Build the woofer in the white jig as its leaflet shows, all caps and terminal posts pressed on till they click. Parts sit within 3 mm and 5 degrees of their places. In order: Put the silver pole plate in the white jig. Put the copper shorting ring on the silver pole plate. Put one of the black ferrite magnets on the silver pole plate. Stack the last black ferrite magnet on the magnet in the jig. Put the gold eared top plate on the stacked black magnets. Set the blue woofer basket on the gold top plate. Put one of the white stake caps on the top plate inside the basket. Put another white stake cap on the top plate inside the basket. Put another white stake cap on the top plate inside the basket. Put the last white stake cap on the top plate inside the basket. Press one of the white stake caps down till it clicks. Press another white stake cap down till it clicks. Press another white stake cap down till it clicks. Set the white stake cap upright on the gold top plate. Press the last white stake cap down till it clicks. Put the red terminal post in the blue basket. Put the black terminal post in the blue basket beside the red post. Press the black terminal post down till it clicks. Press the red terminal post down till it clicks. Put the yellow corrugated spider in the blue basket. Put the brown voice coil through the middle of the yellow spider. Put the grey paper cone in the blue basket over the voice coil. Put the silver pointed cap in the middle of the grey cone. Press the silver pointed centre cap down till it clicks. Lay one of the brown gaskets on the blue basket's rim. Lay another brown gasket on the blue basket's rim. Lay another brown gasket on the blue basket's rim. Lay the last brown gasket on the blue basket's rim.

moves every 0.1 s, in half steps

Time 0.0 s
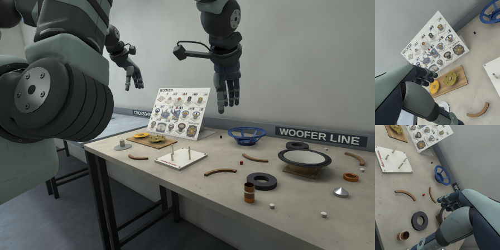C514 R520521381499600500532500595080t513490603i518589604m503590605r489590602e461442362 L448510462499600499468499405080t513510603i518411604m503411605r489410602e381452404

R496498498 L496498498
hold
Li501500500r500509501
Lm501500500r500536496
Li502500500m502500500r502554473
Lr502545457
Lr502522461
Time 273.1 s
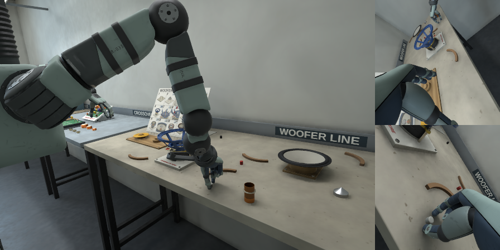C514 R511585405502600505547495588008t513524605i513555605m505536562r492534555e490473376 L388545513500600500408500540080t513518600i517407603m503403601r489403598e309489493

Rt500506499i500495500
Rt500506500i500495500
Rt500504500i501495500
Rt500501500i500498500
Rt501506498i501493498m500500499r500500499
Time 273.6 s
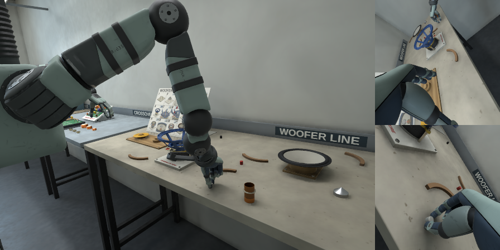C514 R511585405502600505547495588002t513529605i513551606m505536562r492534555e490473376 L388545513500600500408500540080t513518600i517407603m503403601r489403598e309489493

Rt501511495i502488495m500500497r500500497
R501494498t502514494i503486494
R498482499t501511496i502489496m500500497
R497466501t501508498i501493498m500500497r500500498
R494452508500498500500t501506499i500495499r500500498
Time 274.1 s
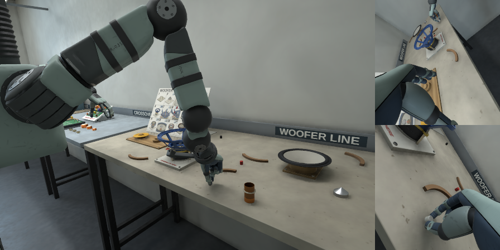C514 R511582405502600505547495588000t513530604i514549605m505537558r492534552e488470376 L388545513500600500408500540080t513518600i517407603m503403601r489403598e309489493

R486442520500494500500m500500497r500500498
R478434536500490500500r500501498
R470430550500488500500m500500498
R463430562500484500500
R459432571500480500500
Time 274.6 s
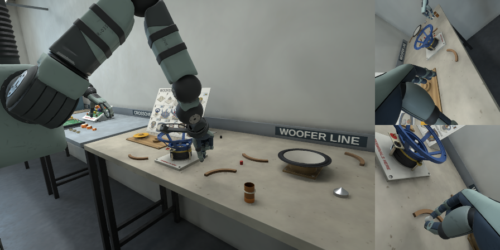C514 R505565416502600505538495592001t513530605i513549606m505537555r492535549e475455381 L388545513500600500408500540080t513518600i517407603m503403601r489403598e309489493

R457436577500480500500
R456442579502480501500
R454448582502478501500
R453452584502478501500
R450458585500478500500
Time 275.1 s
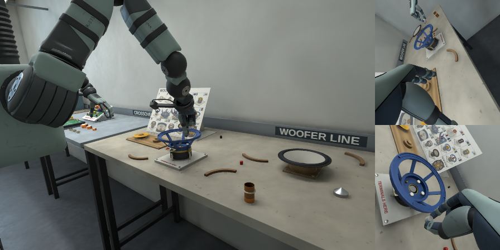C514 R493551437501600505520495598001t513530605i513549606m505537555r492535549e459447389 L388545514500600500408500540080t513518600i517407603m503403601r489403598e309489493

R450468587500476500500
R449480589500476500500
R452500586502478501500
R461532572502482501500
R473556551502486501500
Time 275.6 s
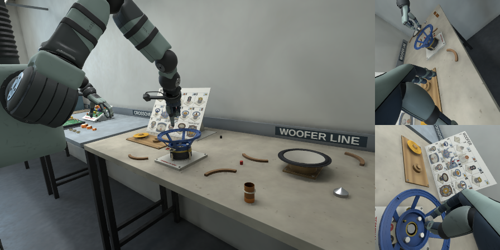C514 R480549460500600505500495600001t513530605i513549606m505537555r492535549e453450400 L388545514500600500408500540080t513518600i517407603m503403601r489403598e309489493

R487568523
R496566503500498500500
R500556496
R500538496
R499518497
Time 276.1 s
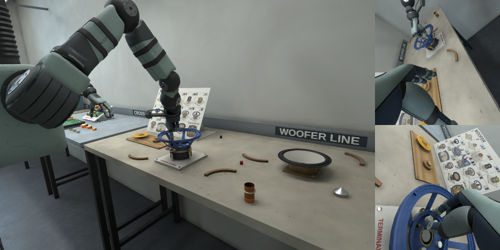C514 R478564463499600505497495600001t513530605i513549606m505537555r492535549e458460408 L388545513500600500408500540080t513518600i517407603m503403601r489403598e309489493

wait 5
R502498496
hold
hold
hold
R503510495
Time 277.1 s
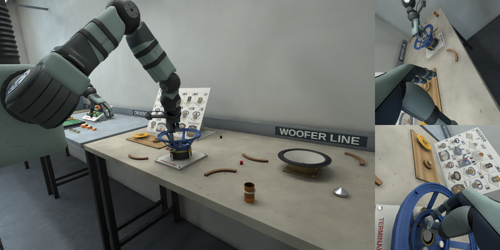C514 R479565463499600505497495600001t513530605i513549606m505537555r492535549e459460408 L388545514500600500408500540080t513518600i517407603m503403601r489403598e309489493

R505520494
R504522495500502500500
R504516497
hold
R499502497
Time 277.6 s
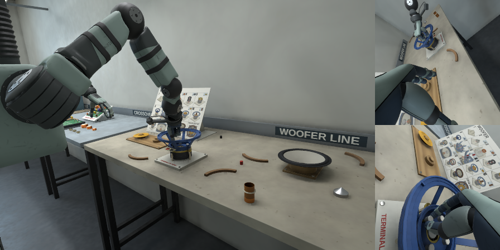C514 R480569463499600505498495600001t513530605i513549606m505537555r492535549e461463409 L388545514500600500408500540080t513518600i517407603m503403601r489403598e309489493

hold
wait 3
R499500497
R499502497499500502500
hold
R501502498
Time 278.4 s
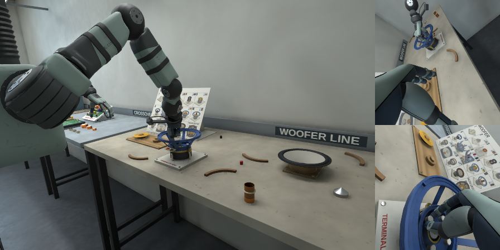C514 R479570463499600504498496600001t513530605i513549606m505537555r492535549e461464410 L388545514500600500408500540080t513518600i517407603m503403601r489403598e309489493

R502504496
R500504496e496506509
Re496506509
R499502497
R501502498
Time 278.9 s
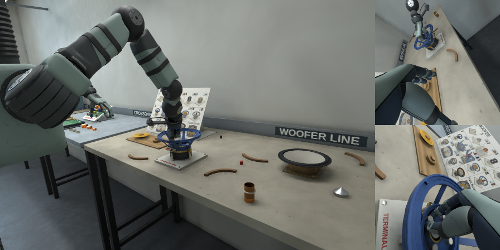C514 R479571463499600504498496600001t513530605i513549606m505537555r492535549e461465411 L388545514500600500408500540080t513518600i517407603m503403601r489403598e309489493

R501502498
R499502497
R499502497
hold
R501498498t502508497i501492497m500501499r500501499
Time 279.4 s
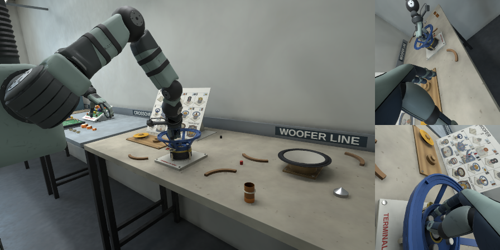C514 R479571463499600504498496600001t513530604i513549606m505537555r492535549e461465411 L388545514500600500408500540080t513518600i517407603m503403601r489403598e309489493

hold
hold
Ri501493498m500500499r500500499
hold
hold
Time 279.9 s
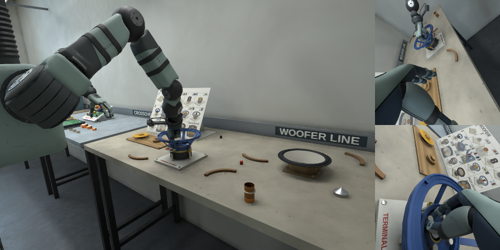C514 R479571463499600504498496600001t514530604i513549605m505538554r492536548e461465411 L388545514500600500408500540080t513518600i517407603m503403601r489403598e309489493

R500500496t501505499i501496499
Rt500501500i500499500
Rt500499500i500500499
R499498497t500499500i500500499
Rt500499500i500501500
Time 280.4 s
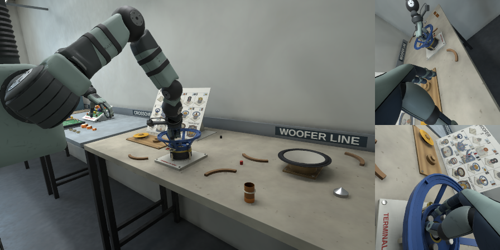C514 R479571463499600504498496600003t514528604i513550605m505537554r492536548e461465411 L388545514500600500408500540080t513518600i517407603m503403601r489403598e309489493

Rt500499500
Rt500496500i499504500
Rt500495500i500505500m500499503r500499503
Rm500499506r500498505
Rt499498500r500498505
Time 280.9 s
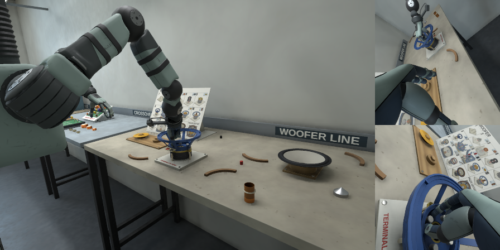C514 R479571463499600504498496600010t513523604i513556606m505536558r492534551e461465411 L388545514500600500408500540080t513518600i517407603m503403601r489403598e309489493

Rt499499500r500499505
Rm500501503
Rm500500502
Rm500500502
hold
R502498496m500500501
hold
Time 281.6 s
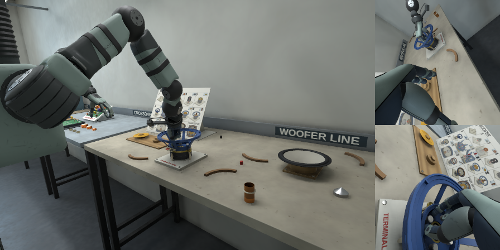C514 R479571463499600504498496600011t513523604i513556606m505536562r492534555e461465411 L388545514500600500408500540080t513518600i517407603m503403601r489403598e309489493

R504496497
R504490497
R502480496
R499470497
R499458497
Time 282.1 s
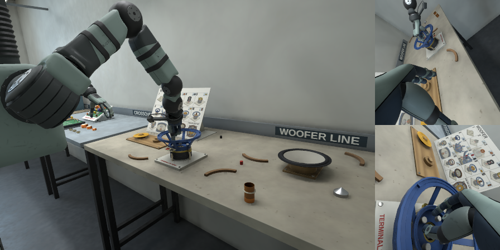C514 R480566463499600504498496600011t513523604i513556606m505536562r492534555e460462409 L388545514500600500408500540080t513518600i517407603m503403601r489403598e309489493

R497448496
R499444497
R499446497
R499454497
R499466497
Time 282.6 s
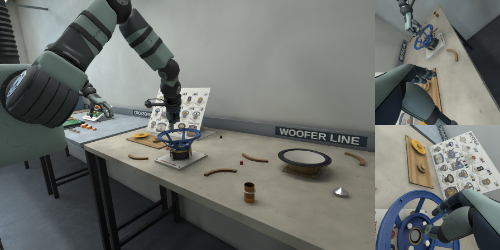C514 R480553463499600504498496600011t513523604i513556606m505536562r492534555e455454404 L388545514500600500408500540080t513518600i517407603m503403601r489403598e309489493

R501482498
hold
hold
R500500496
Rt502500500i499502500m500500501
Rt519506499i499515500m499501510r500500504
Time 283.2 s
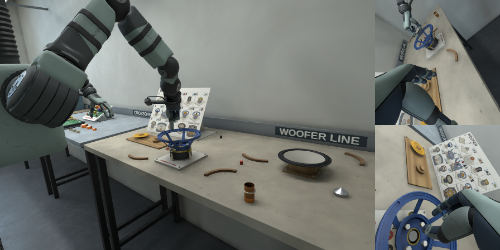C514 R480552463499600504498496600011t513523604i513557606m505536562r492534555e454453403 L388545514500600500408500540080t513518600i517407603m503403601r489403598e309489493

Rt537524490i500539494m498517534r499503522
Rt541540477i506553483m496559540r496532544
Rt524550465i506546478m498586516r494576531
Rt501546464i507526484m500573494r495582507
Ri506510492
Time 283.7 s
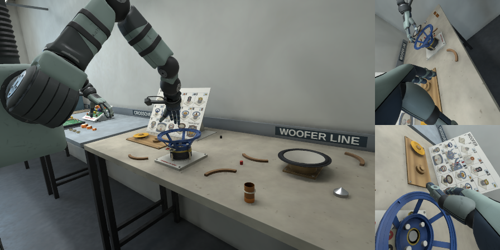C514 R480552463499600504498496600029t559573573i518615587m502614598r486597599e454453403 L388545514500600500408500540080t513518600i517407603m503403601r489403598e309489493

Rt492513490i503501499
Rt496498503i498485512m500489507r500500499
Rt495486510i492460521m500451514r501472513
Rt488473512i493438517m501420492r504431504
Rt478464505i497441506m502429464r506423471
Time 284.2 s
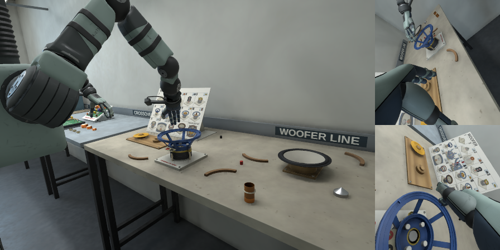C514 R480552463499600504498496600000t545574572i514579607m504576604r487587600e454453403 L388545514500600500408500540080t513518600i517407603m503403601r489403598e309489493

Rt474464496i500464499m501460459r505447457
Rt481476494i501486497r502481467
Rt488487496i500495498
Rt495495498i500499500m500500497r500500495
R500498496502498501500t497497499i500496499
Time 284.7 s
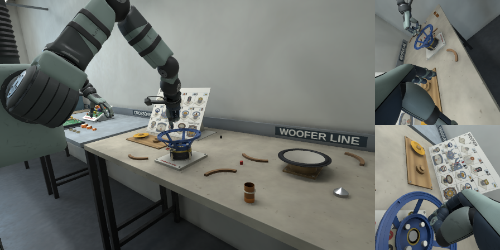C514 R480552463499600504498496600000t519539569i514542605m505536563r491533558e454453403 L388545514500600500408500540080t513518600i517407603m503403601r489403598e309489493

R501496494510496507500t499498499
R500496491518492513500i500498500
R499498488523490518500
R500504487525490521500
R500514487527492522500
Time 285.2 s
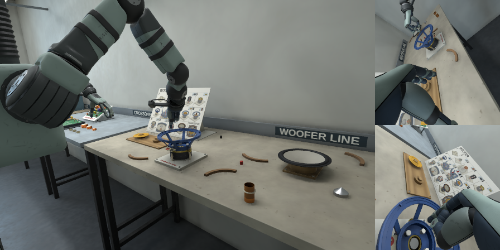C514 R479552462486597519493480598000t518537568i515539604m505537562r492534556e466456397 L388545513500600500408500540080t513518600i517407603m503403601r489403598e309489493

R501530489524494520500
R501552494515496511500
R499564497
R499560497502500501500
R499544497
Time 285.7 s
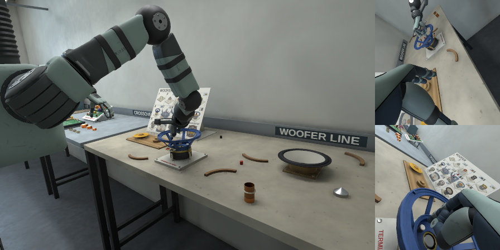C514 R479564461476593529493468595000t518537568i515539604m505537562r492534556e479471397 L388545514500600500408500540080t513518600i517407603m503403601r489403598e309489493

hold
R499504497
hold
hold
R500504500
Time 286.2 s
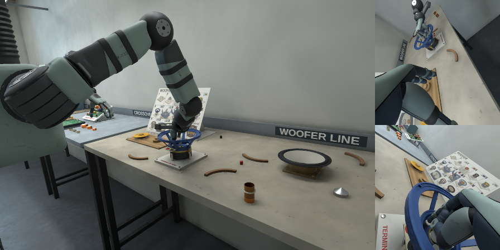C514 R479567461476593529493468595000t518537568i515539604m505537562r492534556e480473398 L388545513500600500408500540080t513518600i517407603m503403601r489403598e309489493

R501510503
R500512500
R499510497
R500512496
R501518494
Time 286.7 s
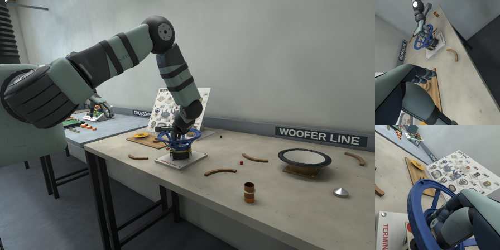C514 R479569462476592530493468594000t518537568i515538604m505537562r492534556e481475399 L388545514500600500408500540080t513518600i517407603m503403601r489403598e309489493

R501526494
R501534494i500502501
R501538494i500501501
R501542494
R501542494493500501500i499503501
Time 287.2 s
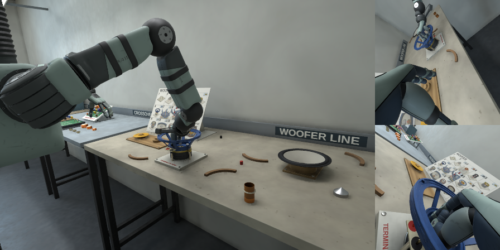C514 R479570462476592532493465593000t518537568i515539604m505537562r492534556e483477399 L388545513501600500408500540080t513518600i517407603m503403601r489403598e309489493

R501542494i499503501
hold
Ri499503501
R500540496
R500530496
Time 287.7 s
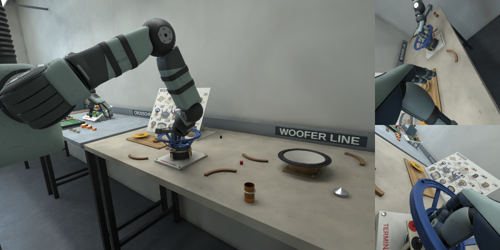C514 R479570462476592532493465593000t518537568i515540604m505537562r492534556e483477399 L388545513500600500408500540080t513518600i517407603m503403601r489403598e309489493

R502518496i499504501
R501506498
R500490500
R499472497
R498454495
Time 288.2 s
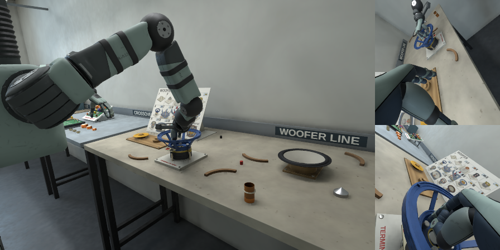C514 R479566462476593529493468595000t518537568i514540605m505537562r492534556e481473398 L388545514500600500408500540080t513518600i517407603m503403601r489403598e309489493

R496440494i500502501
R498432495i500501500
R506440492495508506500i500499500
R517454488489516515500i500499500
R521466484486522520500
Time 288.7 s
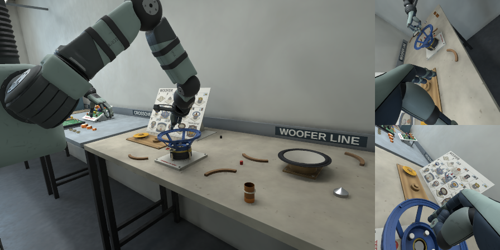C514 R481552460472592526502473596000t518537567i514541605m505537562r492534556e475462393 L388545514500600500408500540080t513518600i517407603m503403601r489403598e309489493

R523474480488524521500
R521482479490522522500
R521486479490520522500
R519488483491518518500
R516490485493516514500
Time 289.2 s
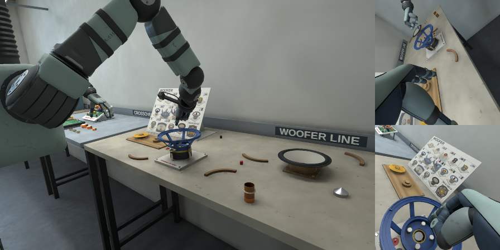C514 R486548456460589524524485596000t518537567i515539604m505537562r492534556e475458387 L388545513500600500408500540080t513518600i517407603m503403601r489403598e309489493

R511496487496512513500
R510502489497508510500
R506502492497504505500
R503500495499502502500
R499500497
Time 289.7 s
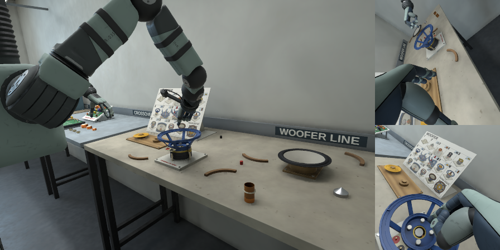C514 R487547454456587524530489595000t518537567i515539604m505537562r492534556e476458386 L388545514500600500408500540080t513518600i517407603m503403601r489403598e309489493

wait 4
R499500497
hold
hold
Rt500500502i500503501
Rt499499515i498515504
Rt497484532i497532503
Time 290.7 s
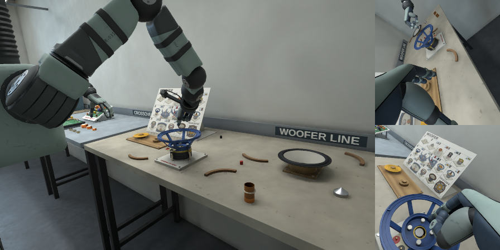C514 R487548455456587524530489595000t517537576i514547606m505537562r492534556e476458386 L388545514500600500408500540080t513518600i517407603m503403601r489403598e309489493

Rt496464534i498542499
Rt496455521i500537496
Rt498468507
Rt499483499
Rt500493499
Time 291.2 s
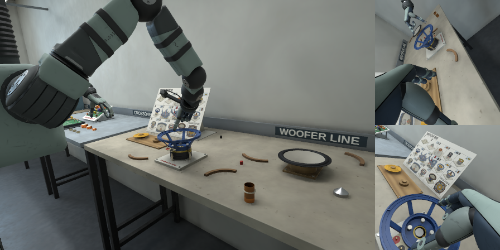C514 R487548455456587524530489595057t513492604i513585605m505537562r492534556e476458386 L388545514500600500408500540080t513518600i517407603m503403601r489403598e309489493

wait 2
Rt500499500
hold
B502497500
B507488500
B514477501
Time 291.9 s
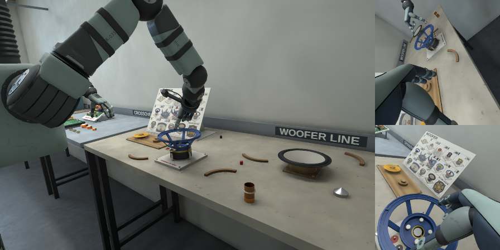C514 R489547454457587524530489595059t513489603i513585605m505537562r492534556e478458385 L390545513501600500408501540080t513518600i517407603m503403601r489403598e311489493

B520465501
B525456501
B529449500
B532445501
B533444501
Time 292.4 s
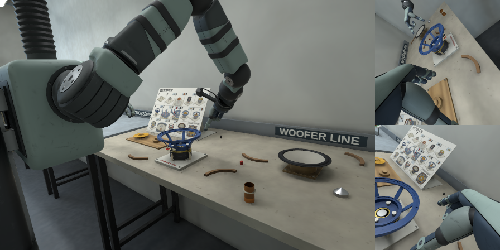C514 R519548447456587524529489595059t513489603i513585605m505537562r492534556e504458379 L420545506500600500408500540080t513518600i517407603m503403601r489403598e337489486

B532445501
B529450501
B525457501
B520466501
B514476500
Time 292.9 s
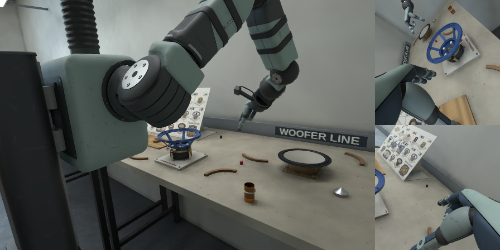C514 R545548442456587524529489595059t513489603i513585605m505537562r492534556e532458373 L446545500500600500408500539080t513518600i517407603m503403601r489403598e364489479

B507488500
hold
hold
hold
hold
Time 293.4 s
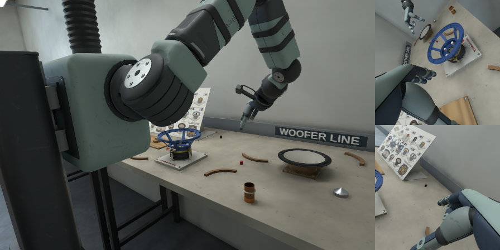C514 R545547442457587524529489595059t513489603i513585605m505537562r492534556e535458373 L446545500501600500408500539080t513518600i517407603m503403601r489403598e367489479

hold
hold
hold
hold
hold
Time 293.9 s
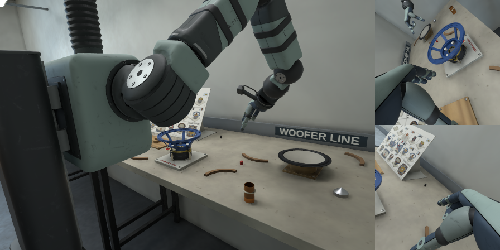C514 R546548441456587524529489595059t513489603i513585605m505537562r492534556e535458373 L447545500500600500408500539080t513518600i517407603m503403601r489403598e367489479

hold
hold
hold
hold
hold
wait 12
